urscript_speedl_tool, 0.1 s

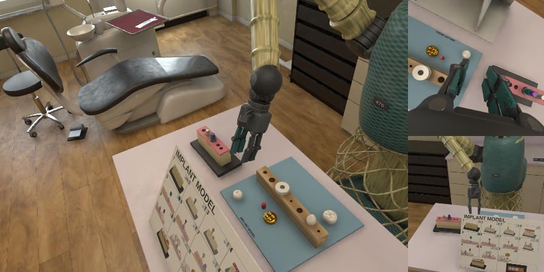R 44 648 636, -33 91 -25, -60 0 80, 39. Base. Camera 794, -8 66 74, 99 12 0

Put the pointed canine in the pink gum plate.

speedl(in_tool([0.047, -0.276, 0.011, 0.20, 0.02, -1.42]), a=5)
rq_move(165)
set_base([0.000, 0.000, 0.00])
